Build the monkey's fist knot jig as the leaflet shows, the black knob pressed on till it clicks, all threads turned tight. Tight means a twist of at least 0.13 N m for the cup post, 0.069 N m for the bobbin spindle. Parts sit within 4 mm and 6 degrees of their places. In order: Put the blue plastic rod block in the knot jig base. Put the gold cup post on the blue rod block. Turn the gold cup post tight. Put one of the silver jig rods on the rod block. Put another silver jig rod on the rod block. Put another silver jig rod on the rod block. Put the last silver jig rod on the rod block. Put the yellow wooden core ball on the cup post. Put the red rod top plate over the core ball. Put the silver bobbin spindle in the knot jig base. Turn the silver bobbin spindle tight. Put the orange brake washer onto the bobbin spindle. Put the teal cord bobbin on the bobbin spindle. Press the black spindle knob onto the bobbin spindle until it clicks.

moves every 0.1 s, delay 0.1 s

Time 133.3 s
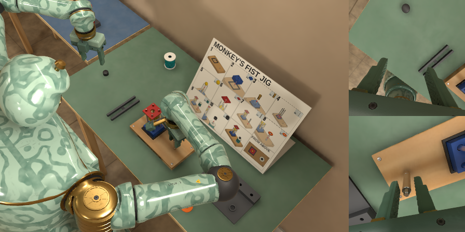C555 R508772408501600500429501571025e538713341 L435743475500600500595500468062e362682482

R500499500500446501500
R500500500500446501500
R499500500500445501500
R499500500500445501500
R500500500500447501500
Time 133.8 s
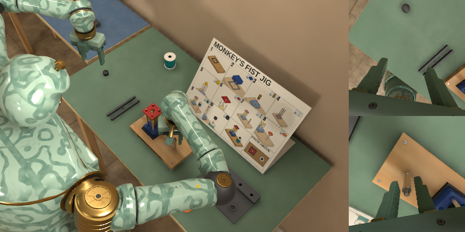C555 R508772408501600500403501477025e537720341 L435743475500600500595500468062e362682482

R500500500500456501500
R500499500500468500475
R500499499500483500500
hold
hold
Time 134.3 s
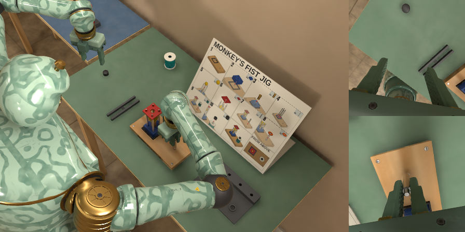C555 R508772408501600500426501433012e536723341 L435743475500600500595500469062e362682482

R500500500500502500500
R500500500500512500500
R500500499500524500500
R500500499500538499500
R500500499500549499500e503492499
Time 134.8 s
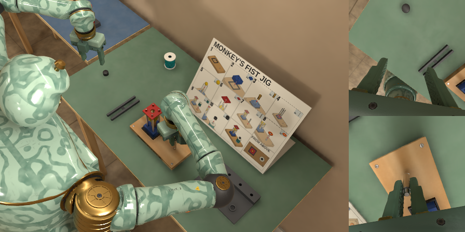C555 R508772408501600500408501461012e537720341 L435743475500600500595500468062e362682482

R500500499500554499500
R500500499500555499500
R500500499500555499500
R500500499500555499500
R499500499500555499500
